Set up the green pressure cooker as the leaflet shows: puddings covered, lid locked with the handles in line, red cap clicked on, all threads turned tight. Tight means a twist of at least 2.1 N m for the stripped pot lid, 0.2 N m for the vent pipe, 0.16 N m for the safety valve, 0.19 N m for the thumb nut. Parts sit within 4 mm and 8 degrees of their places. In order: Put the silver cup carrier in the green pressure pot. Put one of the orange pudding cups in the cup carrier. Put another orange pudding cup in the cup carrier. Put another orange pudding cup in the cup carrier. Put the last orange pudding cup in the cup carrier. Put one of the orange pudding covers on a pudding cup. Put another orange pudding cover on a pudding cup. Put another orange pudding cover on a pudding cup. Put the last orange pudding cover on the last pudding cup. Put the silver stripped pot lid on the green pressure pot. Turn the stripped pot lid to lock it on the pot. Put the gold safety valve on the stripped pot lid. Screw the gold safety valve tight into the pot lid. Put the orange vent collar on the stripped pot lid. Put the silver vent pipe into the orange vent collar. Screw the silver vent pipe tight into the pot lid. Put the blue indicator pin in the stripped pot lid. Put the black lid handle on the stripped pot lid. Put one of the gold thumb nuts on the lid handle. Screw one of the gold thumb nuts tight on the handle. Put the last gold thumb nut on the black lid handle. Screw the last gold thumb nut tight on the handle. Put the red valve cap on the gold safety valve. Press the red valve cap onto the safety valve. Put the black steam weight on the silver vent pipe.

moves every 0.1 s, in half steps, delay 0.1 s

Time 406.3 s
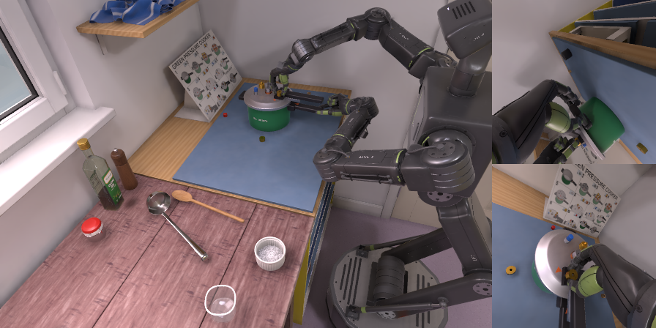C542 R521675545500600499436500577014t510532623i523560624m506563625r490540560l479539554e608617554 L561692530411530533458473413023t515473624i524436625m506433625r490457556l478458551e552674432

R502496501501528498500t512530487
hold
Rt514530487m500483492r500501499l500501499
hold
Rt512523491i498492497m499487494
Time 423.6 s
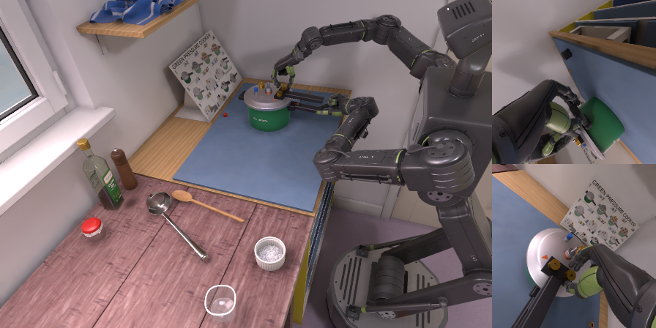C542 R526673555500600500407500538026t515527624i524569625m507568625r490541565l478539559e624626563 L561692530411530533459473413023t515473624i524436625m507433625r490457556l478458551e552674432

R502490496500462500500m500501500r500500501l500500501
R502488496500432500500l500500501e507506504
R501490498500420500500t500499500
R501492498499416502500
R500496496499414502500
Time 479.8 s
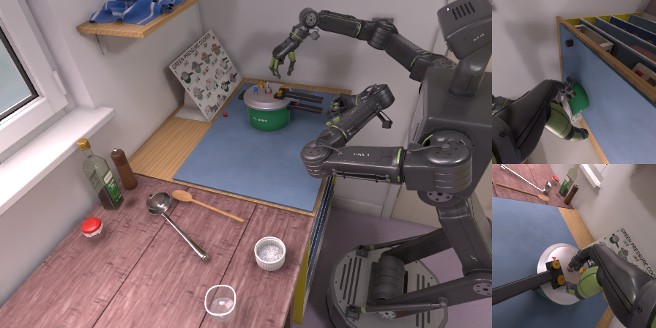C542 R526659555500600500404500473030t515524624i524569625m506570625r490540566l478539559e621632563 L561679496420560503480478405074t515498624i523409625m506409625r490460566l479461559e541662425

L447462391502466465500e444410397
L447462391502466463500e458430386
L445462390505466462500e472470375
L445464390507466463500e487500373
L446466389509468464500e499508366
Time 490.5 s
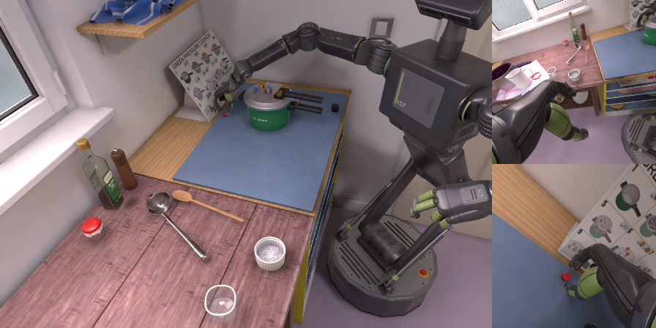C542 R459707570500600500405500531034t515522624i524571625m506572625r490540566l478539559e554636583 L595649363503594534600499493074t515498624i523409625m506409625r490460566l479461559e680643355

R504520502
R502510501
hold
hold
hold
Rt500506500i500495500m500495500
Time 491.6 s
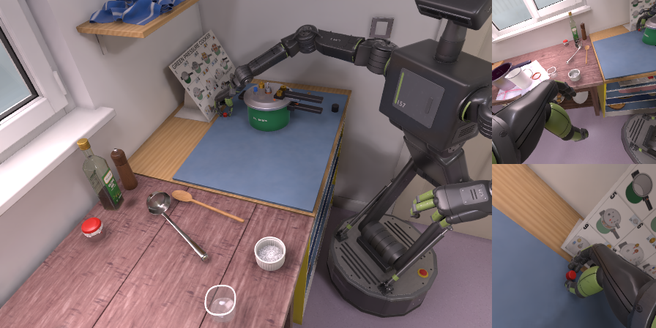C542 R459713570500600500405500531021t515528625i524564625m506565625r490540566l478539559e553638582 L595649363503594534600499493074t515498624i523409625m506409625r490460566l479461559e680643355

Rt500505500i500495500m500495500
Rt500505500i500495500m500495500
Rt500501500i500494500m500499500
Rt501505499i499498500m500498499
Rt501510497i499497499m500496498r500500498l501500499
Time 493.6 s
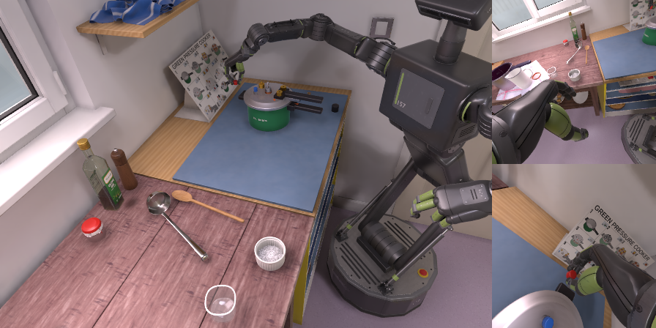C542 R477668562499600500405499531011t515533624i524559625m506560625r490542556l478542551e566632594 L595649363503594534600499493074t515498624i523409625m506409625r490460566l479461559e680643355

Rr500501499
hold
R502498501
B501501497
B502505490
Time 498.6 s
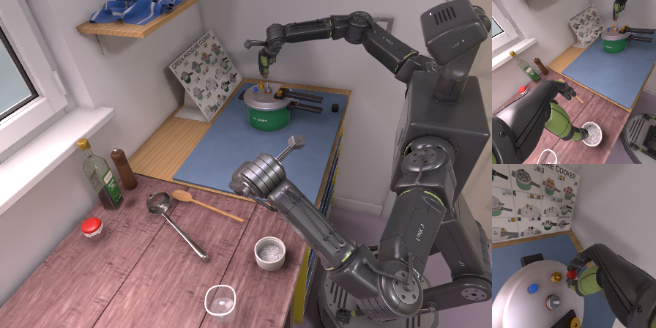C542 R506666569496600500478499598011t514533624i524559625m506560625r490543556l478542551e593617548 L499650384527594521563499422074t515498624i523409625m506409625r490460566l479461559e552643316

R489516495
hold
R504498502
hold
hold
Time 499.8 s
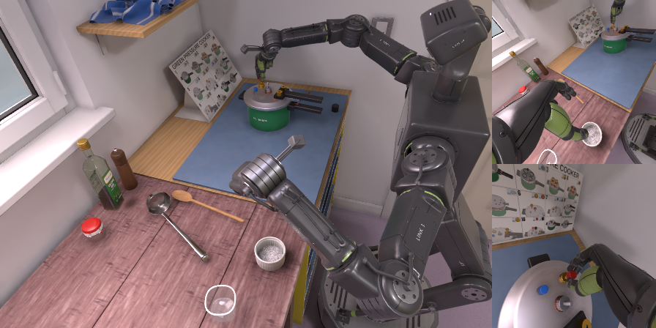C542 R503670569496600500479499598011t514533624i524559625m506560625r490543556l478542551e589619546 L499650384527594521563499422074t515498624i523409625m506409625r490460566l479461559e552643316

R502504501
R502506501
R503506499
R504506500
R505506503
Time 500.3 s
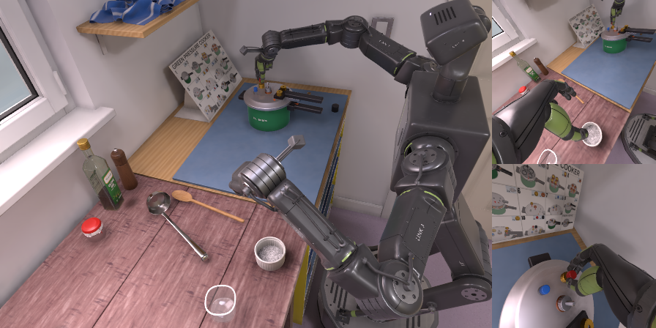C542 R503671568496600500480500598011t514533624i524559625m506560625r490543556l478542551e588620546 L499650384527594521563499422074t515498624i523409625m506409625r490460566l479461559e552643316

R504506504
R502504505
R501506503
R500506500
R502504501
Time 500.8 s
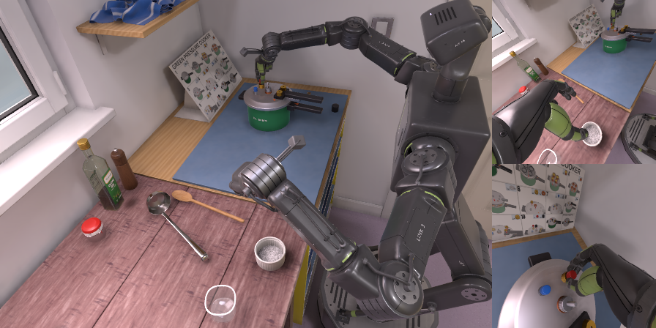C542 R503673569496600500480500598011t514533624i524559625m506560625r490543556l478542551e588621546 L499650384527594521563499422074t515498624i523409625m506409625r490460566l479461559e552643316

hold
R506498501
hold
hold
Rt501509498i499495499m500495499
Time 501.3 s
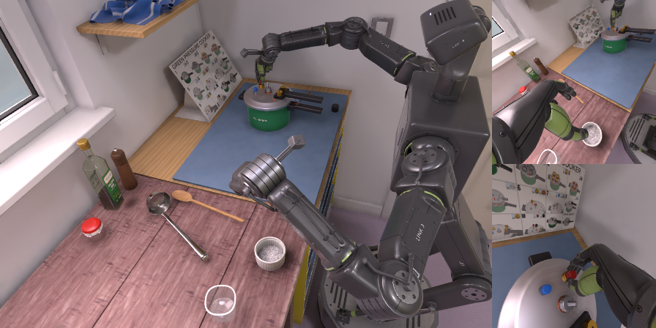C542 R503673569496600500480500598011t514533624i524559625m506560625r490543556l478542551e588621546 L499650384527594521563499422074t515498624i523409625m506409625r490460566l479461559e552643316

Rt500503499i500498499m500498499
Rt500499500i500501500m500501500
R504498502t500497500i500503500m500503500
Rt500495500i500505500m500505500
Rt500493500i500509500m500508500r500500503l501498502
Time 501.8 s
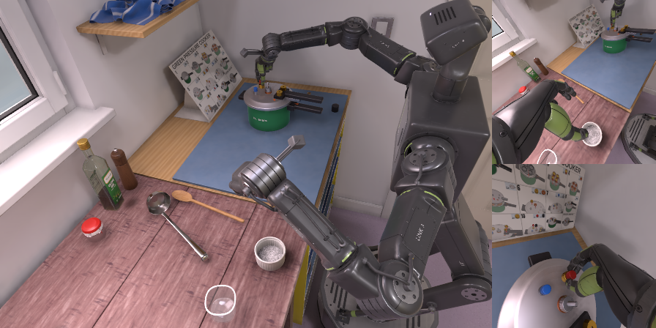C542 R503673569496600500480500598016t514530624i524561625m506562625r490543556l478542551e588621546 L499650384527594521563499422074t515498624i523409625m506409625r490460566l479461559e552643316

Rt500495500i500507500m500506500r500499503l500499503
Rt501498500m500503500r500498507l501498506
R502496501i500501500r500499503l500499504
R503484499r500500502
R502472501r500500502l500500502
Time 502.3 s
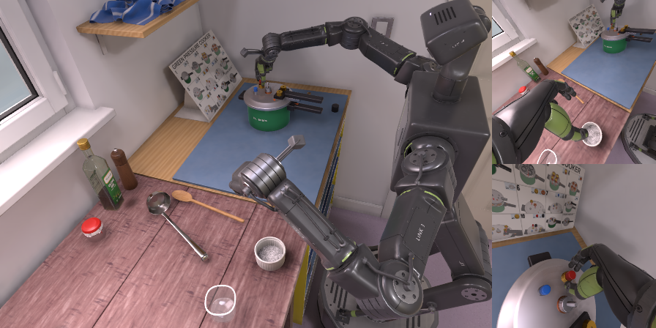C542 R503673569496600500480500598028t515525624i524568625m506568625r490541562l479540556e588621546 L499650384527594521563499422074t515498624i523409625m506409625r490460566l479461559e552643316

R501474512496500500500
R501484525491500500500
R500494531488500501500r500500502l500500502
R499498529491500500500
R501498516496500500500r500500502
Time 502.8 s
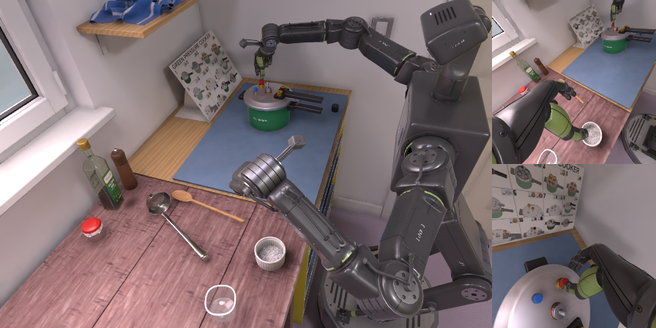C542 R503669574496600493480506598028t515525624i524568625m506568625r490541564l478539559e588620546 L499650384527594521563499422074t515498624i523409625m506409625r490460566l479461559e552643316

Rr500499501l501500500
R504498500
hold
Le503490499
R502504501
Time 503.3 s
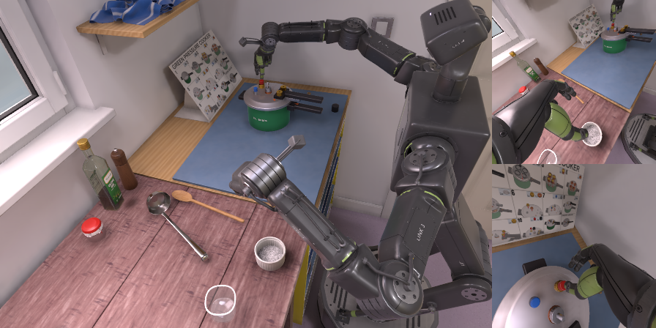C542 R503669575496600492480507598028t515525624i524568625m506568625r490540566l479539559e587621546 L499650384527594521563499422074t515498624i523409625m506409625r490460566l479461559e552643316

R500510500
R503516499
R503510499
R503514499
R502520501
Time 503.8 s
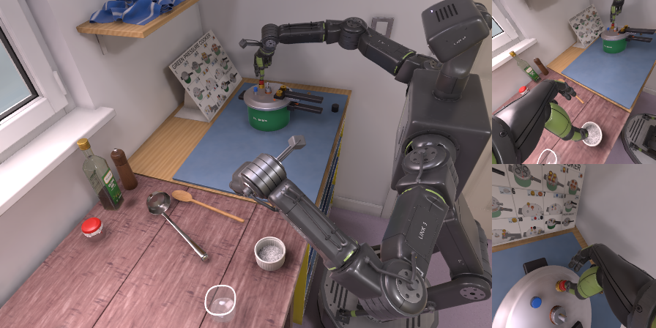C542 R502670574496600492480507598027t515526624i524568625m506568625r490540566l479539559e587621546 L499649384527594521563499422074t515498624i523409625m506409625r490460566l479461559e553641316

R502526501
R503530504
R503530504
Rt501498501
Rt501497502
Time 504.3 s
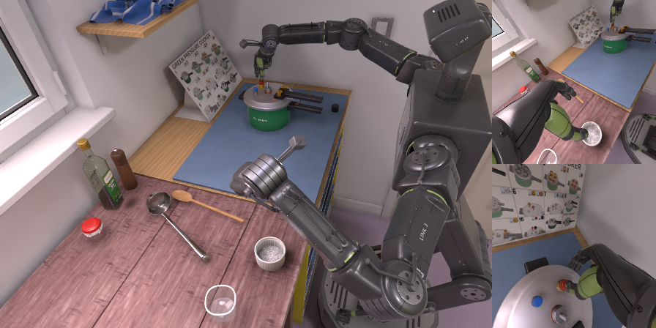C542 R502671574495599491480508598026t515527623i524568625m506568625r490540566l479539559e587622546 L500649384527594521563500422074t515498624i523409625m506409625r490460566l479461559e552642316

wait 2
R503520504t501496502
R503508504
R502496501t501495501
R503486495505500498500
R505484480510500498500
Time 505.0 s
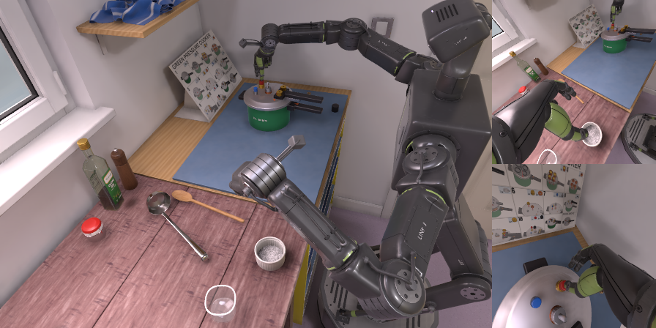C542 R502670575496600491480508598028t515525625i524568625m506568625r490540566l479539559e587621546 L499650385527594521563499422074t515498624i523409625m506409625r490460566l479461559e552642316

R510488471511500496500t499501499
R511502474511500496500t499503499
R507514481508500497500
R503520490
R501522498501500498500
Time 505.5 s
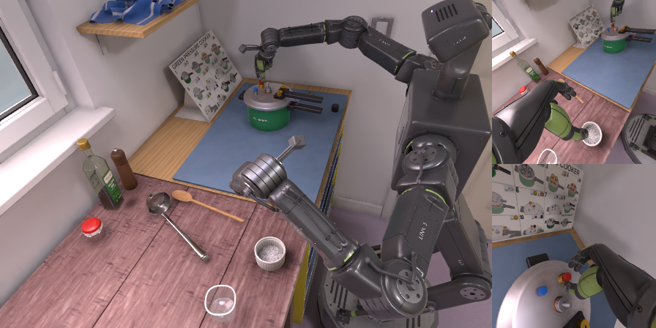C542 R503670569499600500480500598029t515525624i524568625m506568625r490540566l479539559e587620546 L499649384527594521563499422074t515498624i523409625m506409625r490460566l479461559e553641316

R504514502
hold
hold
hold
R502498501t500505500i500495500m500495500
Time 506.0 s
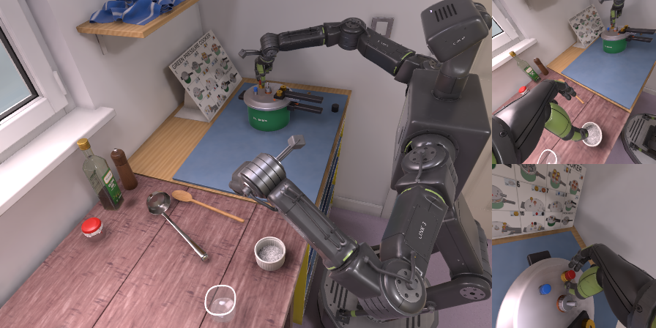C542 R503673569500600500480500598028t515525624i524568625m506568625r490540566l479539559e587621546 L499649384527594521563499422074t515498624i523409625m506409625r490460566l479461559e553641316

Ri500490500
Rt500505500i500495500m500495500
Rt500504500i500495500m500495500
Rt500504500m500495500
Rt500501500i499500500m500499500
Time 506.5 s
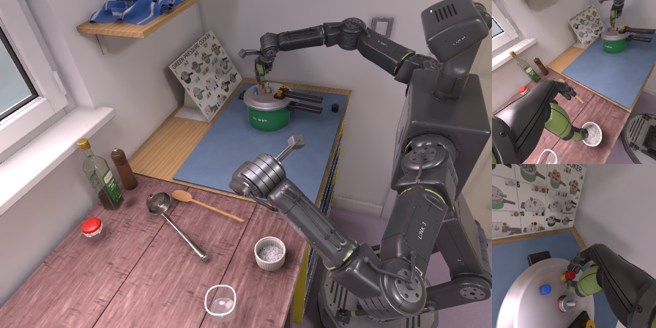C542 R503673569500600500480500598016t515530625i524561625m506562625r490540566l479539559e587621546 L499650384527594521563499422074t515498624i523409625m506409625r490460566l479461559e553641316

Rt500502499i499499499m500500499r500500499l500500499
R504496502r500501498l500500498
R504492502t500504499i500496499m500498499
R504490502i500497500r500501498e498490495
R504490502l500500499
hold
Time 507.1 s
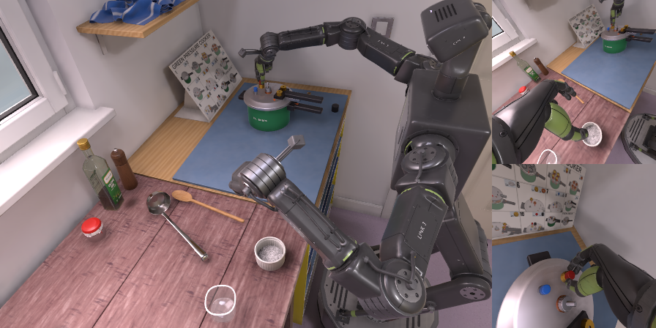C542 R503673569500600500480500598015t515531624i524560625m506561625r490541564l479540557e587620545 L499650384527594521563499422074t515498624i523409625m506409625r490460566l479461559e553642316

R503494499
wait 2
Rt500503499m500499500
Rt500501500i500499500
Rt500499500i500501500m500501500
Rt500497500i500503500m500503500
Rt500495500i500506500m500506500
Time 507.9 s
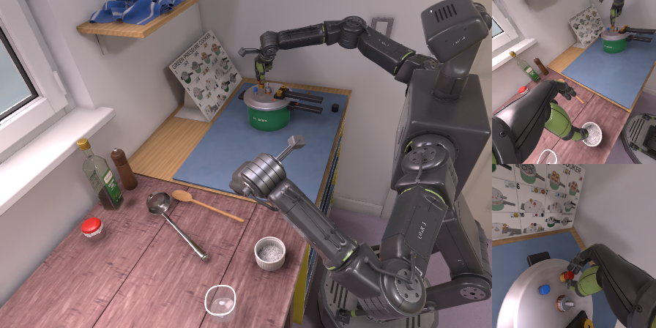C542 R503672569500600500480500598016t515530625i524561626m506561625r490541563l479540557e587619545 L499649384527594521563499422074t515498624i523409625m506409625r490460566l479461559e553642316

Rt500495500i500508500m500506500r500500501l500500501
Ri500505500r500500502l500500502
Rt500499500m500502500
Rr500500502
Rr500499501l500500501
R506496501
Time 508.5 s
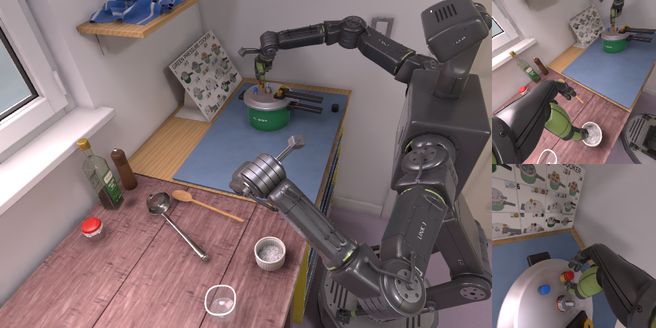C542 R503672569500600500480500598028t515525625i524568626m506568625r490541565l478540559e586619545 L499650384527594521563499422074t515498624i523409625m506409625r490460566l479461559e552642316

R517476502500504500500
R535460502500512500500
R560472501499522502500
R584494501500530500500
R601514503500534500500
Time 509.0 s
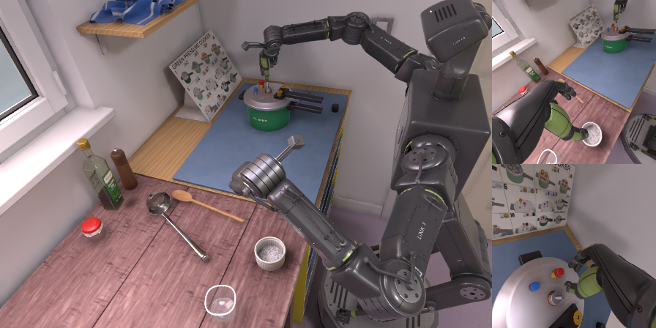C542 R510666568499600500489500599028t515525625i524568626m506568625r491540566l478540559e591616548 L499650384527594521563499422074t515498624i523409625m506409625r490460566l479461559e553642316

R608526502498538499500e559500534
R615536503498542499500
R618540500498544499500
R621548499499544497500
R620550501499544497500
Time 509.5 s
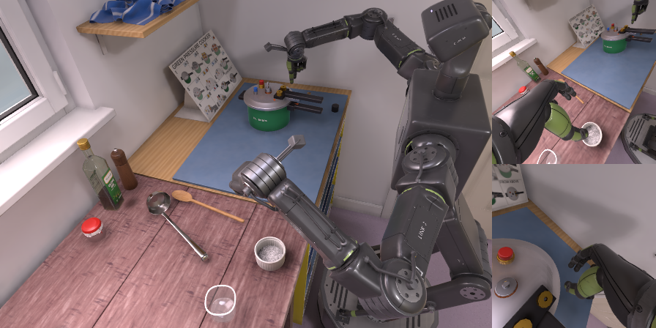C542 R539674568499600500525500597028t515525625i524568626m506568625r491540566l478540559e609618557 L499649385527594521563499422074t515498624i523409625m506409625r490460566l479461559e552641316

R617548502500542500500e567526522
R614546500500540500500e567524518
R605542500498538499500e563526513
R593540501499534497500
R578538500499528497500
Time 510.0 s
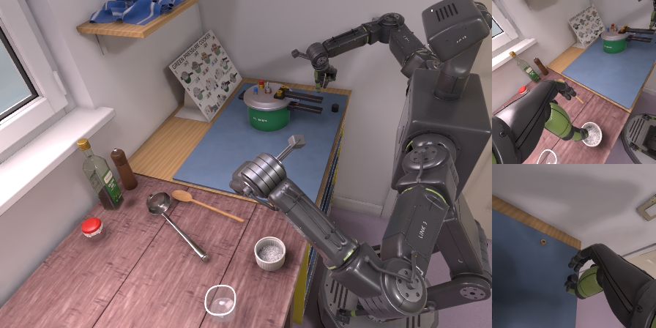C542 R570687568499600501560500580028t515525625i524568626m506568625r491540566l478540559e628626563 L499649385527594521563499422074t515498624i523409625m506409625r490460566l479461559e552641316

R565538499498524499500
R547538499500518500500
R531536500500510500500
R516522499
R504506500500502500500
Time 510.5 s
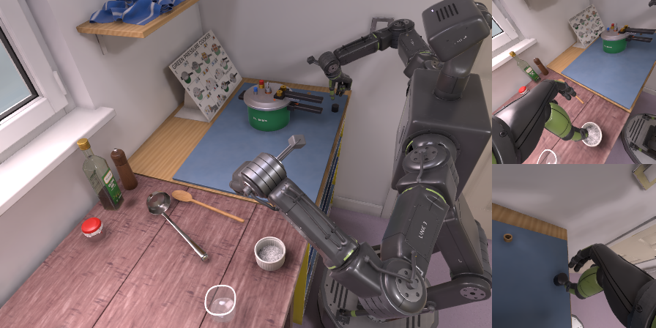C542 R585698568499600501574500567028t515525625i524568626m506568625r491540566l478540559e639632564 L499649385527594521563499422074t515498624i523409625m506409625r490460566l479461559e552642316

hold
R501498498
R501502498t500495500i500505500m500505500
R501518498t500491500i500509500m500509500
R500536500498498499500
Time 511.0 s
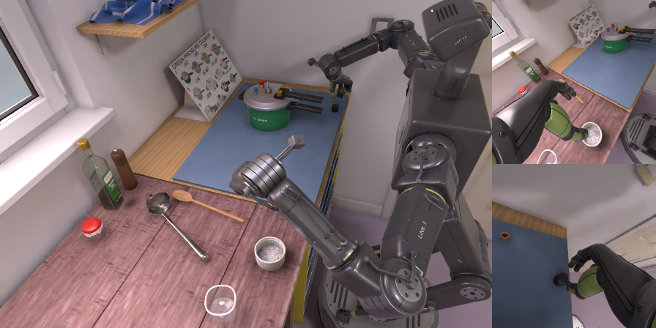C542 R585699568499600501575500566030t515525625i524569626m506569625r491540566l478540559e639633564 L499649385527594521563499422074t515498624i523409625m506409625r490460566l479461559e552642316

R500546500m500505500
R500546500500500500500
R503538499
R503528499e491500500
R503514499
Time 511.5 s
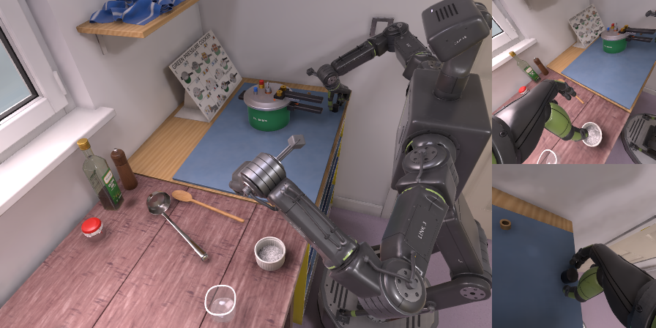C542 R585710568500600500575500567046t515517625i524577626m506577625r491540566l478540559e635635564 L499650385527594521563499422074t515498624i523409625m506409625r490460566l479461559e552642316

hold
hold
Rt500508500i500492500m500494500
Rt500513500i500486500m500488500
Ri500490500m500488500
Rt500505500i499493500m500495500
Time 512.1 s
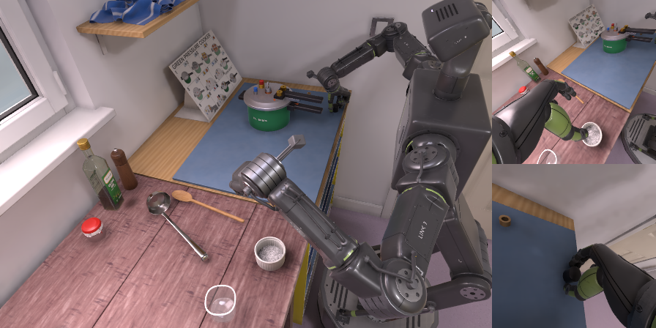C542 R585712568500600500574500567039t515520625i524573626m506574625r491540566l478540559e634635564 L499649385527594521563499422074t515498624i523409625m506409625r490460566l479461559e552641316

Rt501502499i499496499
Rt501508498i499494498m500498499r500500499l501500499
R500496500t501511497i499493498m500496498r500500497l501500497
R496474498500498500500t501511497
R487450498500492500500t502512497i499492498m500496498r500500497
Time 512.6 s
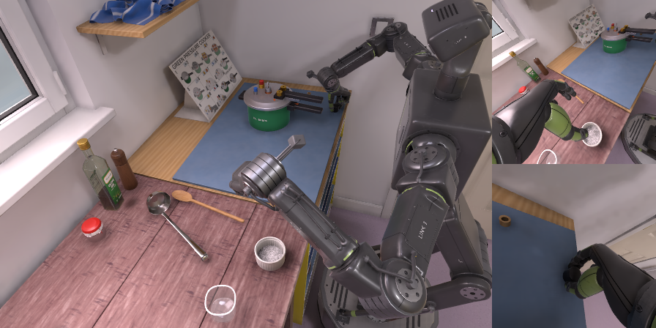C542 R585712568500600500575500567025t514526625i524566626m506567625r491540565l479540559e634635564 L499649385527594521563499422074t515498624i523409625m506409625r490460566l479461559e552641316

R471438495500484500500r500500497l500500498
R457434492500478500500m499495499l500500498
R438432490500470500500t502513497i499491498r499500497l500501498
R426434488500462500500t502515496i498490497m500494498r499500497l500501498e453466492
R418434486500456500500m500495498l500501498e452460490
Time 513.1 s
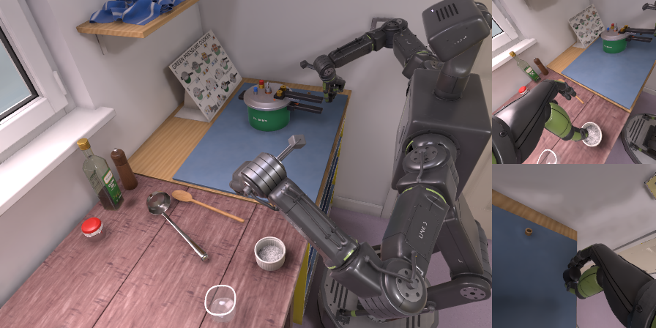C542 R575696567500600500562500578024t514527624i524566626m506566625r491540560l479540555e631630564 L499649385527594521563499422074t515498624i523409625m506409625r490460566l479461559e552641316

R410430487500454500500r500501498l500501498
R409428486497454501500l500501498
R409428486497454501500
R409428486500452500500r500501499
R407430485500452500500e453464477
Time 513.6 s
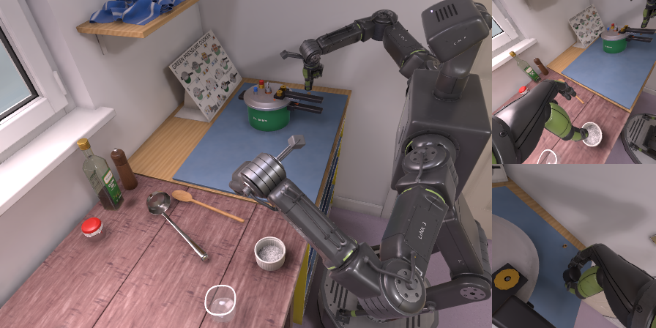C542 R550678563501600498524501597023t514527624i524566626m506565625r490541557l478542552e617620560 L499649385527594521563499422074t515498624i523409625m506409625r490460566l479461559e552642316

R409438486499452502500e454468475
R410448487499454502500r500502499e456476476
R415458487500456500500
R421466488500458500500
R431476491499462502500
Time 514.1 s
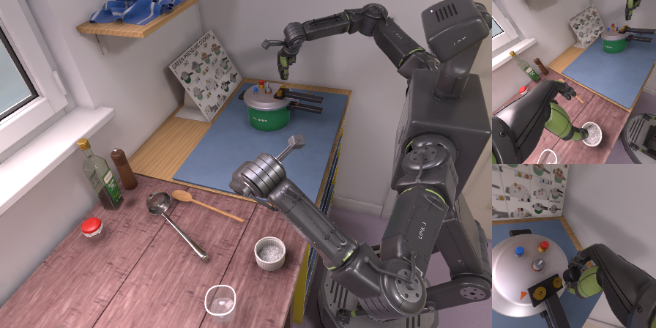C542 R527663560502600498483502599023t514527624i524566626m506565625r490542556l478542551e604613554 L499649384527594521563499422074t515498624i523409625m506409625r490460566l479461559e552641316

R441486493499468502500
R460508496500478500500
R479526497499488502500
R496520500
hold
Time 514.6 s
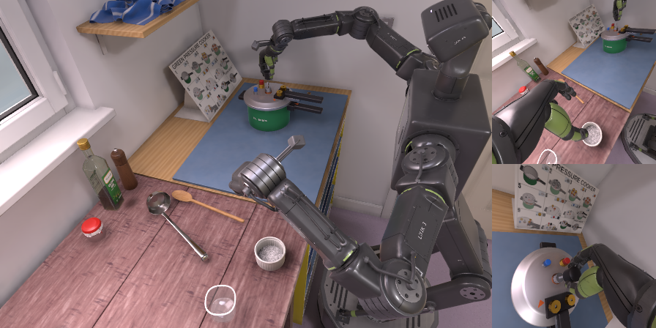C542 R510661557503600499456503590023t514527624i524566626m506565625r490543556l478542551e597614550 L499650384527594521563499422074t515498624i523409625m506409625r490460566l479461559e553641316

R504498502502500501500
hold
hold
R503502499501500503500
R503506499502500505500
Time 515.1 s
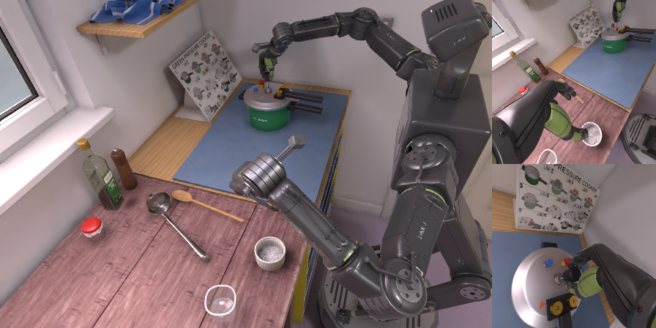C542 R510663557503600499455502589023t514527624i524566626m506565625r490543556l478542551e597615550 L499650384527594521563499422074t515498624i523409625m506409625r490460566l479461559e553641316

R503506499
R503506499
R504506500
R505504503
R504504504
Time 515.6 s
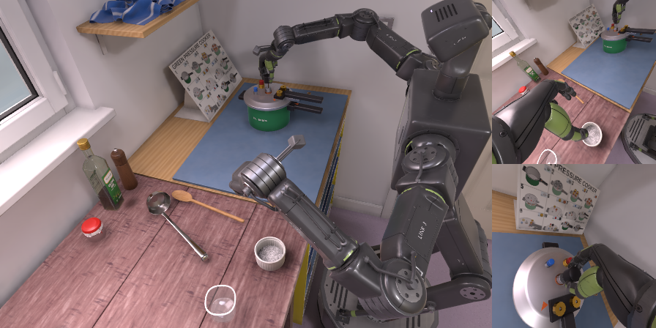C542 R510665557500600500455500589023t514527624i524566626m506565625r490543556l478542551e597616551 L499649384527594521563499422074t515498624i523409625m506409625r490460566l479461559e553641316

R503506504
R500506500e496496496
R498504499
R503506499
R504512500
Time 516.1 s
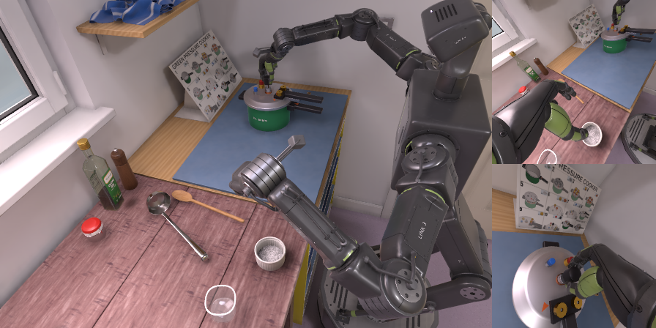C542 R509667557500600500455500589023t514527624i524565626m506565625r490543556l478542551e597616551 L499650384527594521563499422074t515498624i523409625m506409625r490460566l479461559e552642316

R504514502
R504512502
R504506500
hold
hold
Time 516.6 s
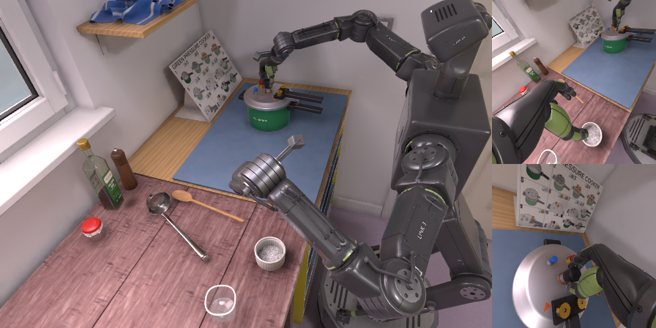C542 R510670557500600500455500589023t514527624i524565626m506565625r490543556l478542551e597617552 L499650385527594521563499422074t515498624i523409625m506409625r490460566l479461559e552642316

hold
R502496501t502511497i499493498m500497499
Rt501504500i500497500m500499500
R503494499t500499500i500501500m500501500
Rt500497500i500503500m500503500
R503494499t500495500i499505500m500505500
R504488502t501483500i500517499m500518500r500498504l501498502
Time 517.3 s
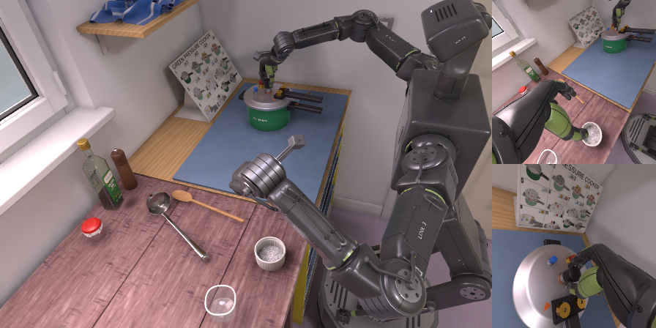C542 R510670557500600500455500589027t514525624i524567626m506567625r490543556l478542551e597617551 L499650384527594521563499422074t515498624i523409625m506409625r490460566l479461559e553642316

R505470503t501480500i500521499m500521500l501498503
R509452504r500498507l500498506
R515438510r500500504l500499505
R523430516t500498500i500502500r500500504
R534428521e527472504
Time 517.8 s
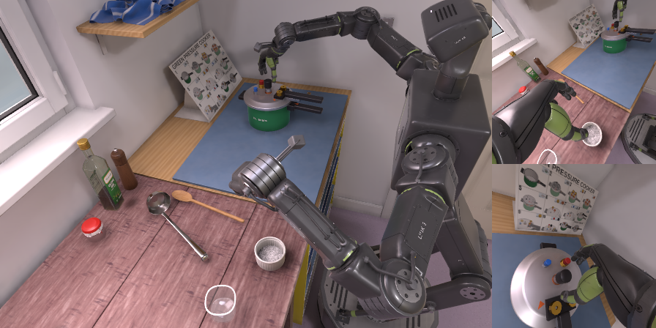C542 R511660558500600500455500589069t515505624i524589625m506589625r490541562l478539557e599614551 L499650384527594521563499422074t515498624i523409625m506409625r490460566l479461559e553642316

R540432527r500500502l501500502e533472505
R541438529r500500502
R540446528l500500501
R537452525r500499501
R530462521
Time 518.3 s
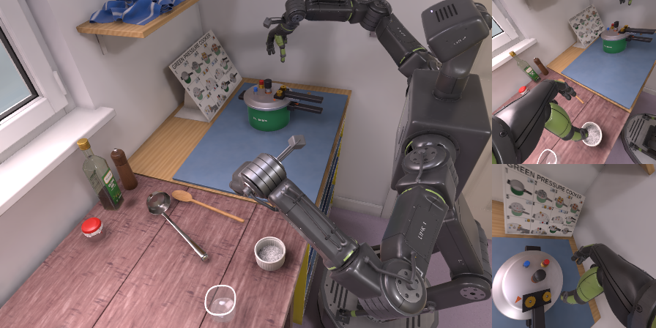C542 R520644564500600500455500589070t515504625i524590625m506589625r490541565l479539559e608608553 L499650384527594521563499422074t515498624i523409625m506409625r490460566l479461559e552642316

R519478512
R507492504
hold
hold
hold
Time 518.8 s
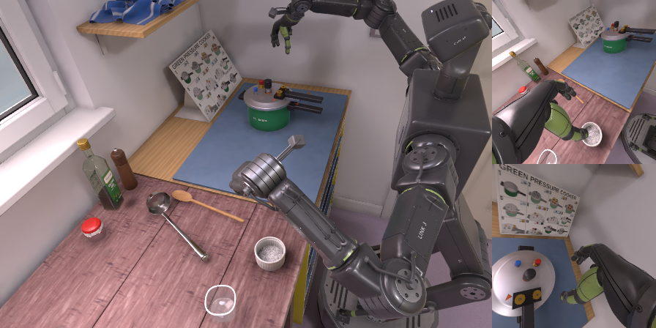C542 R525638567500600500455500589070t515504625i524590625m506589625r490540566l478539559e611607554 L499649385527594521563499422074t515498624i523409625m506409625r490460566l479461559e552642316

hold
hold
hold
hold
hold
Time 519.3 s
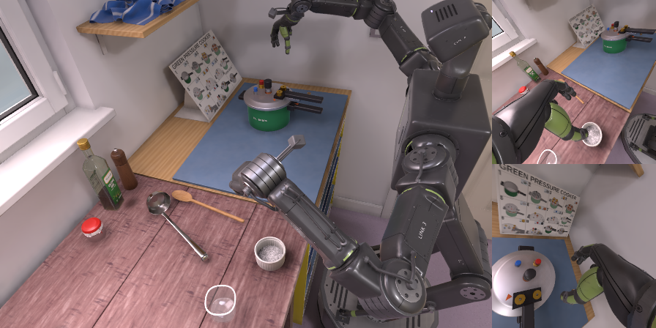C542 R525638567500600500455500589070t515504625i524590625m506589625r490540566l478539559e611607554 L499649385527594521563499422074t515498624i523409625m506409625r490460566l479461559e552642316

hold
hold
hold
hold
hold
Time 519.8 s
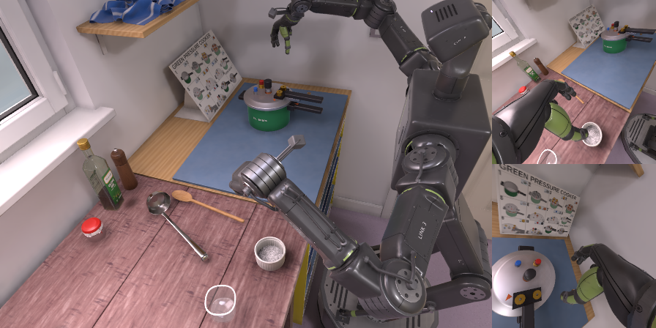C542 R525638567500600500455500589070t515504625i524590625m506589625r490540566l478539559e611607554 L499649385527594521563499422074t515498624i523409625m506409625r490460566l479461559e552642316

done
